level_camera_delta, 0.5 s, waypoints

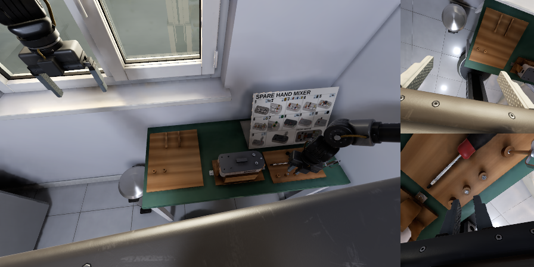R 422 717 273, 0 100 0, 93 0 -38, 22. L -334 319 358, 0 100 0, 98 0 18, 110. Base. Camera 801, 0 84 55, 100 0 0

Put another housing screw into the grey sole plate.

R501546500500500500500 L500500500 B500500500
